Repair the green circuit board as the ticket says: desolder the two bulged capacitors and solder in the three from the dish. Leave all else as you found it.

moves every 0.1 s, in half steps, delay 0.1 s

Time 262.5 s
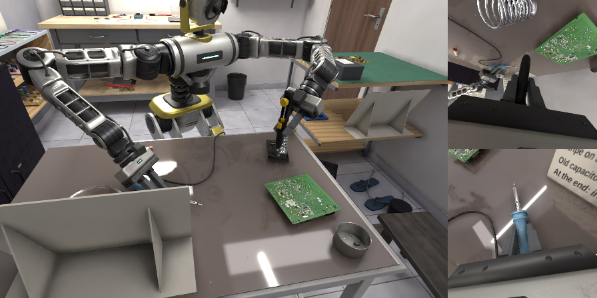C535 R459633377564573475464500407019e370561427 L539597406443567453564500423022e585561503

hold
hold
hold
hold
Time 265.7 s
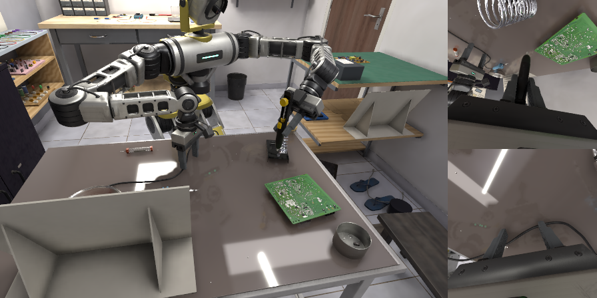C535 R472632417500600500458500409065e402577398 L539597406443567453564500423022e585561503

R505440498
R505462498
hold
R501500498
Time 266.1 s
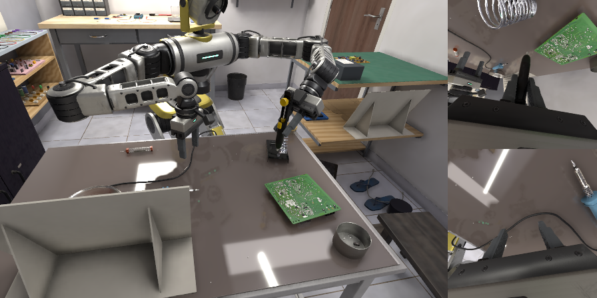C535 R472622417500600500458500409065e403573398 L539597406443567453564500423022e585561503

hold
R500496500
R500470500
R502442501
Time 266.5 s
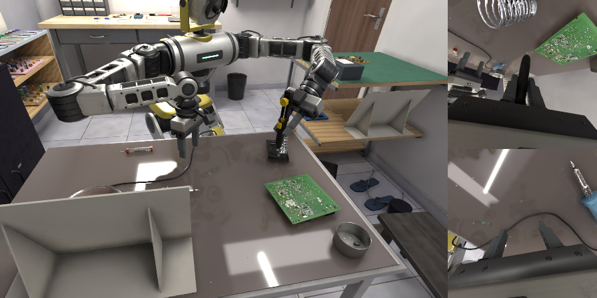C535 R472621417500600500458500409065e403573397 L539597406443567453564500423022e585561503

R510436498503496495500e502474496
R520444496506490487500e496478500
R535458492511482476500e489486506
R552468487515476467500e486498507
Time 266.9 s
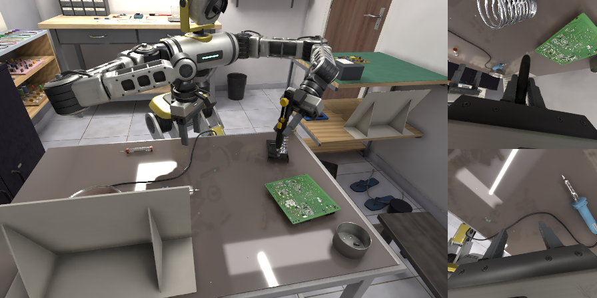C535 R476608416507600503463506407065e403569397 L539597406443567453564500423022e585561503

R562474485519470460500
R569478486521468455500
R569478484520468452500
R568476483517468450500
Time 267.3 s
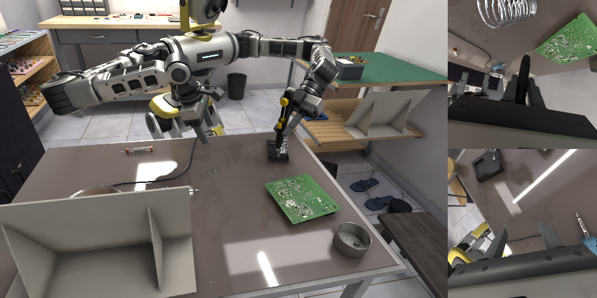C535 R490603413535591522490527404065e401570398 L539597406443567453564500423022e585561503

R567476485515470450500
R567474485514472447495
R568474483512474446500
R566474482510478445495
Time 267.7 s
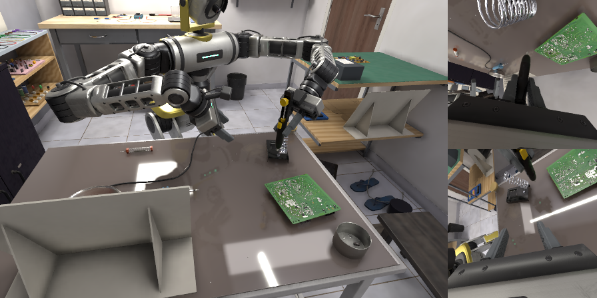C535 R504597409559569542524534409060e402574398 L539597406443567453564500423022e585561503

R566472482508480444500
R564472481507482443495
R564470481506484441500
R562470481507486439494
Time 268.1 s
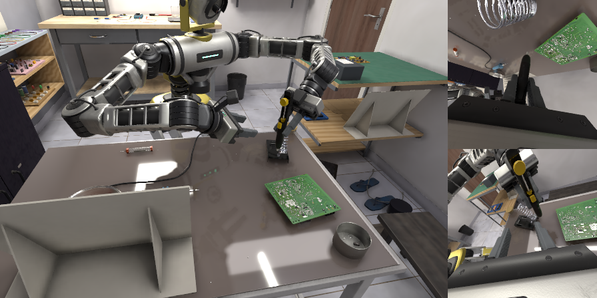C535 R519591404575537555550523417050e409583397 L539597406443567453564500423022e585561503

R559470481506486441500
R554472483504488444500
R534484489504494464500
R511496496
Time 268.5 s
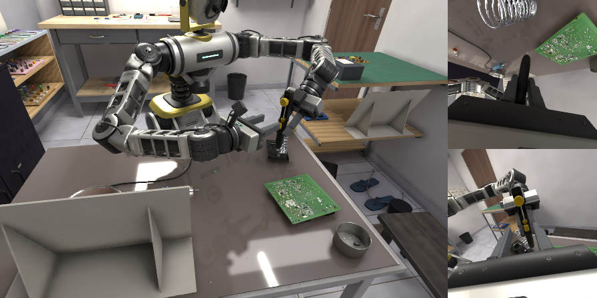C535 R531585400577502564564502423044e424596398 L539597406443567453564500423022e585561503

hold
hold
R518500517
R535498534498500499500e520498496
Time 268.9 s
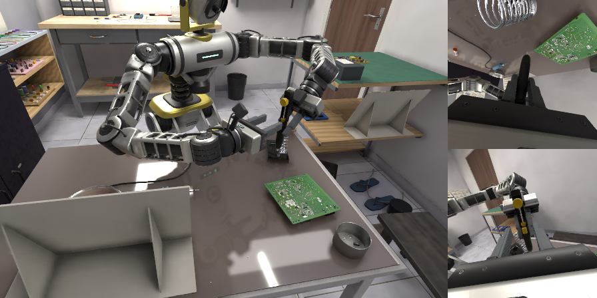C535 R532584400577500563563501423044e426598398 L539597406443567453564500423022e585561503

R538498533
R530500525
R527500523
R521500521
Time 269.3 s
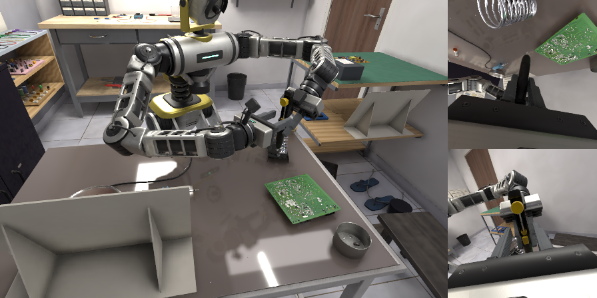C535 R540584407577500564564500423044e431598398 L539597406443567453564500423022e585561503

R512500512
hold
hold
R501500498500500500460
R501500498500500500460
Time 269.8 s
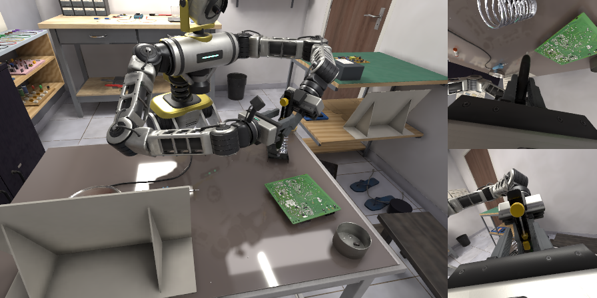C535 R542584409577500564564500423044e433599398 L539597406443567453564500423022e585561503

R500500500500500500460
R498500504500498500478
hold
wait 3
L501500498500500500524
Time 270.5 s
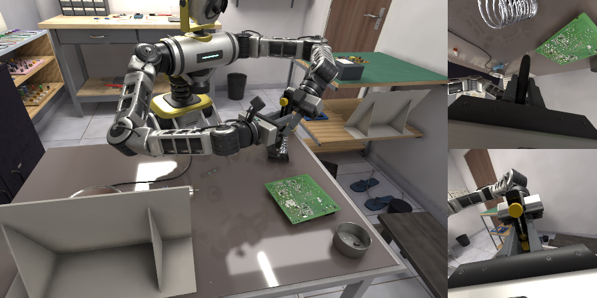C535 R542584409577500564564500423022e433599398 L539597407443567453564500423022e585561503

hold
hold
hold
L509490509
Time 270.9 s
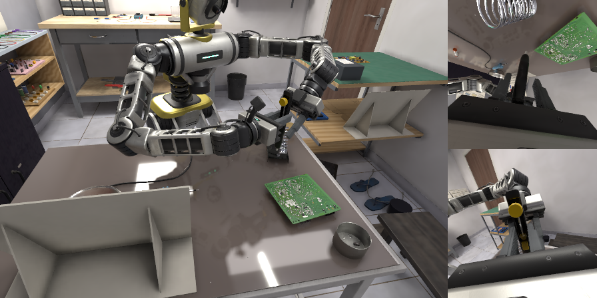C535 R542584409577500564564500423022e433599398 L539597406443567453564500423046e585561503

L525472523
L536458532
L538454533
R492506494500504513500 L541468544496500494500
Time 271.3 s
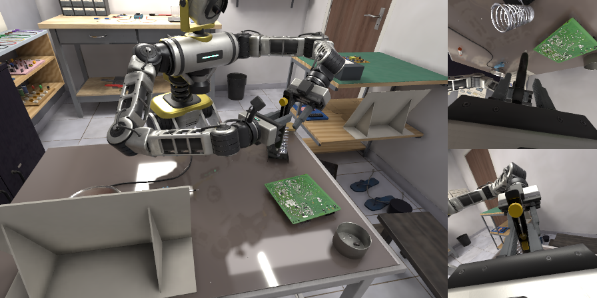C535 R542584409577500564564500423022e433599398 L545591411443567453564500423046e587559508

R474516485502510538500 L544494567491498482500
R460524481503516554500 L545514583485498475503
R457526480503516559500 L548516586484500473500
R455528479504516562500 L548516586486500474500
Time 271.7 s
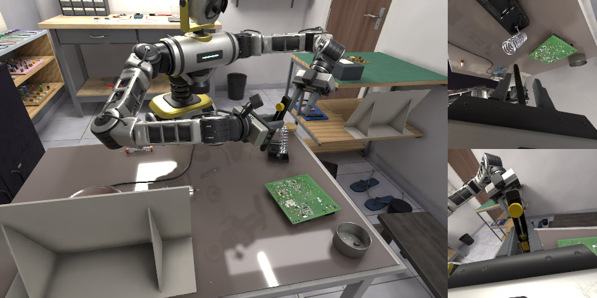C535 R536588406579522558554520418022e426591395 L555590426453570446564485425049e592557524

R452528480504516562500 L548516586486498474500
R454528481503516559500 L546516586486498474500
R457528480501518558500 L547516584486500474500
R456532481501522558500 L536512565490500480500
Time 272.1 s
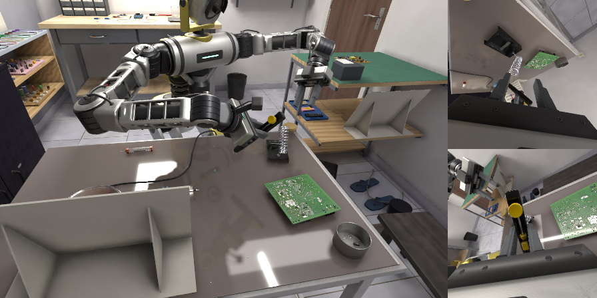C535 R525594402567554550529542414022e420578393 L566593445468571437559463428049e592560549

R459538483499528555500 L517504530496500489500
R464542483496530551500
R466544482494532550500
R470546484492536549500 L500500500
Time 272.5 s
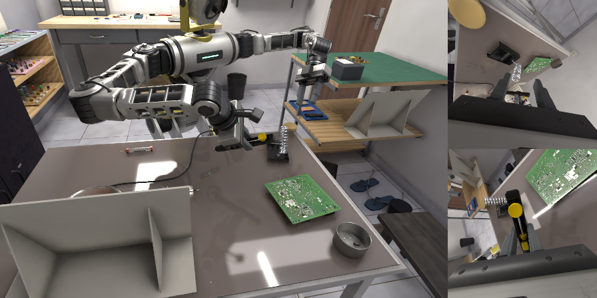C535 R517603398549579536491546412022e419571392 L569594451473571435556456430049e589562559

R470546484489538548500
R468546483486540544500
R467546485482542542500
R469544486481540540500
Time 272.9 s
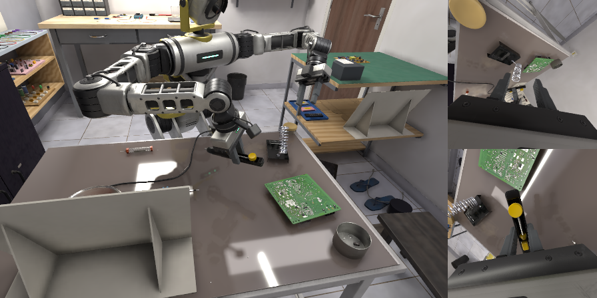C535 R509614395526595517452528417022e423567391 L569594452473571435556457430049e589562559

R472542485482536534500
R476542489485530528500
R484540492490524522500e522498499
R489540495494514513500e516504499
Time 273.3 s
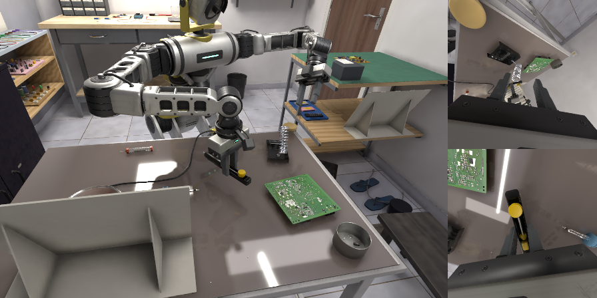C535 R504623392504600502428504431022e429566391 L569594452473571435556457430049e589562559

R495540497497506505500e504510500
R498540499
R500540500
R502530501
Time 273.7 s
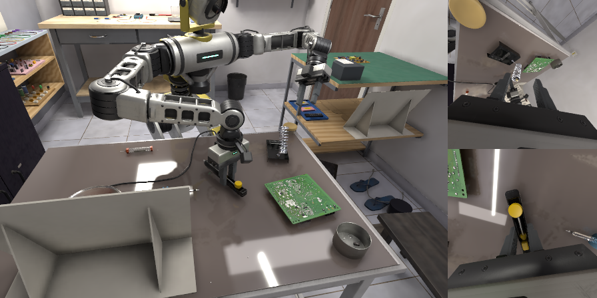C535 R503632391499600500424499435022e431568391 L569594452473571435556457430049e589562559

R500514500
R500502500498500499520
R499500502500500500500
hold
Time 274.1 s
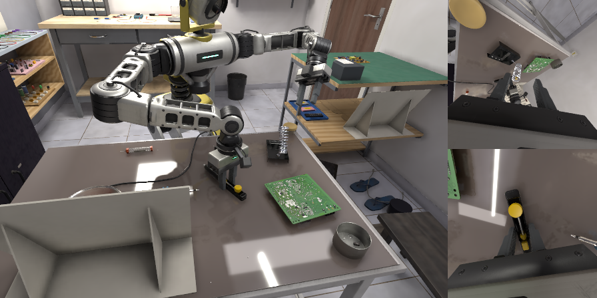C535 R503635391500600499424499434027e431569391 L569594452473571435556457430049e589562559

hold
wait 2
R500470500
R501444498500502500500
R501442494500510500500
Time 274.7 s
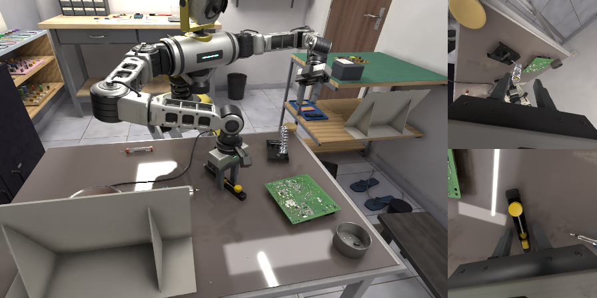C535 R503633391500600500425500434042e431568391 L569594451473571435556457430049e589562559

R499454488500520500500
R497468479500536500500
R498482472500548500500
R497490468500554500500
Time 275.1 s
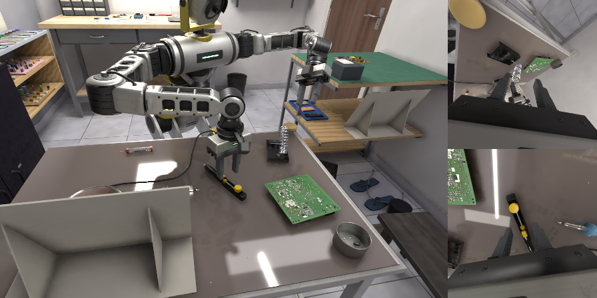C535 R503623389500600499418500443042e430564391 L569594452473571435556457430049e589562559

R498490466500556500500
R498490466500558500500
R500492467500558500500
R497492468500556500500e504492500
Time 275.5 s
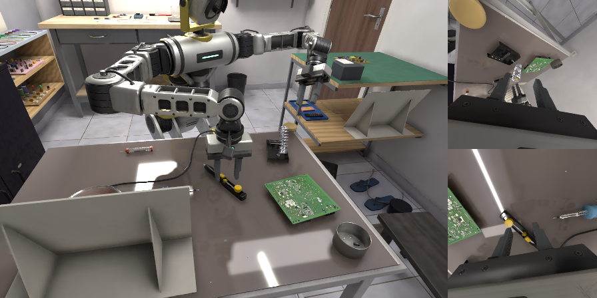C535 R502620381500600500401500488042e430564391 L569594452473571435556457430049e589562559

R497492468500556500500e502488501
R498492466498558499500
R498492466500558500509
R500490467500556500500
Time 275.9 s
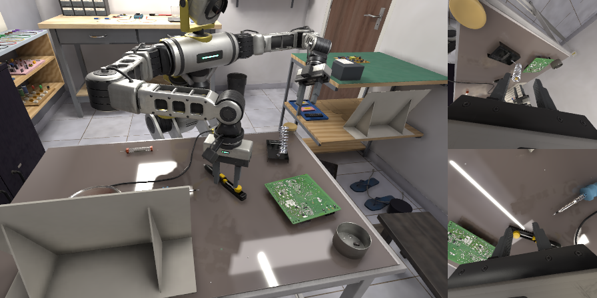C535 R501618374500600500405500532042e431562391 L569594452473571435556457430049e589562559

R499490469500556500507
R497492468500558500500
R496492467500558500508
R498492466500558500500
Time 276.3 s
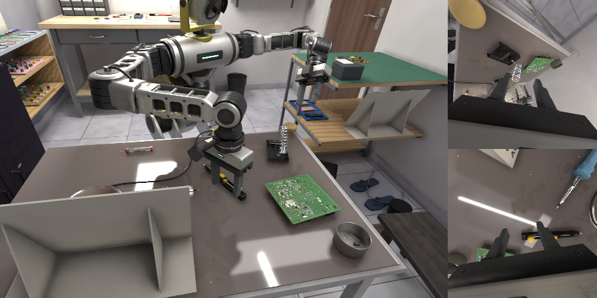C535 R501616367500600500428500569058e433562391 L569594452473571435556457430049e589562559

R500490467500556500507
R497492468500556500500
R497492468497558501507
R498492466497558501500
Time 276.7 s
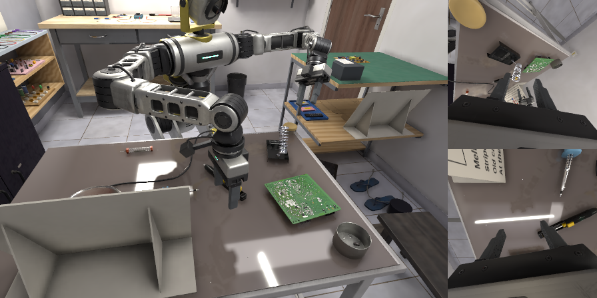C535 R500614359500600501465499594073e435561391 L569594452473571435556457430049e589562559

R499492469500552500500
R498494481500532500500
R500498496500510500500
R500500500
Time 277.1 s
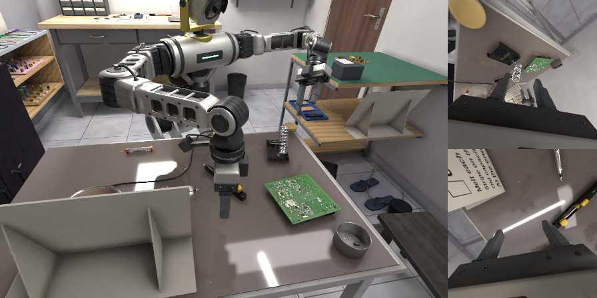C535 R500612353500600500501500600080e438561391 L569594452473571435556457430049e589562559

hold
hold
B500500509
B500500525
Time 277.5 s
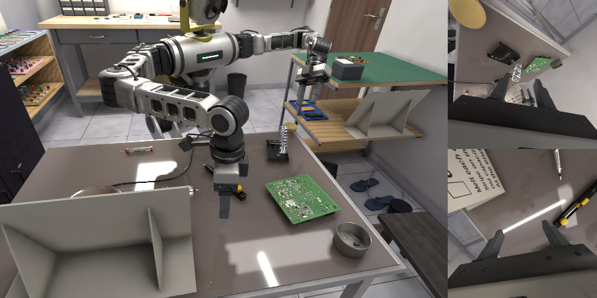C535 R500612353500600500501500600080e439561391 L569594452473571435557457430049e589562559

R504500502 B500500541
L501500503 B500500554
R502500501 L501500503 B500500562
B500500565
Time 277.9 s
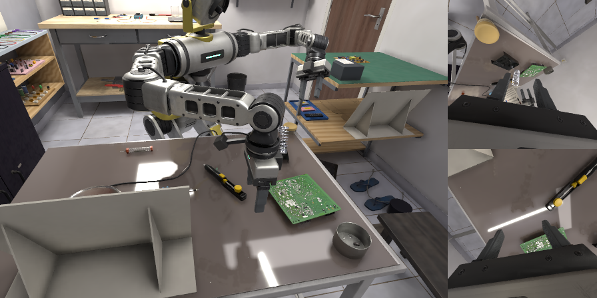C535 R522612359500600500487500599080e453561389 L576594466483571432566457438049e583562573

L500500500500498500500 B500500563
B500500557
B500500545
B500500530
